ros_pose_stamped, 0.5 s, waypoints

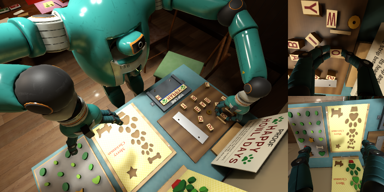R 372 -289 265, 0 0 -100, 0 100 0, 126, tips 0 -75 146, 12 74 147, -12 74 147. L 581 217 37, -1 0 -100, 100 5 -1, 26, tips 0 22 146, 12 -22 147, -12 -22 147. Base. Camera 557 -248 664, -43 32 -85, 63 78 -3
right_pose: {position: {x: 0.3715, y: -0.2893, z: 0.2650}, orientation: {x: 0.001, y: 1.000, z: 0.001, w: 0.000}}
right_gripper: {position: 0.1261}
right_thumb: {thumb_x: 0.0000, thumb_y: -0.0749, thumb_z: 0.1456}
right_index: {index_x: 0.0115, index_y: 0.0736, index_z: 0.1467}
right_middle: {middle_x: -0.0115, middle_y: 0.0736, middle_z: 0.1467}
left_pose: {position: {x: 0.5808, y: 0.2170, z: 0.0375}, orientation: {x: -0.688, y: -0.726, z: 0.002, w: 0.003}}
left_gripper: {position: 0.0263}
left_thumb: {thumb_x: 0.0000, thumb_y: 0.0217, thumb_z: 0.1457}
left_index: {index_x: 0.0115, index_y: -0.0220, index_z: 0.1465}
left_middle: {middle_x: -0.0115, middle_y: -0.0215, middle_z: 0.1468}
base: {forward: 0.0000, left: 0.0000, turn_left: 0.000}

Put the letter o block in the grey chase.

right_pose: {position: {x: 0.3715, y: -0.2892, z: 0.2651}, orientation: {x: 0.001, y: 1.000, z: 0.001, w: 0.000}}
left_pose: {position: {x: 0.5802, y: 0.2163, z: 0.0678}, orientation: {x: -0.687, y: -0.727, z: 0.002, w: 0.003}}
left_gripper: {position: 0.0111}
left_thumb: {thumb_x: 0.0000, thumb_y: 0.0150, thumb_z: 0.1438}
left_index: {index_x: 0.0115, index_y: -0.0170, index_z: 0.1455}
left_middle: {middle_x: -0.0115, middle_y: -0.0166, middle_z: 0.1459}
base: {forward: -0.0002, left: 0.0001, turn_left: 0.000}
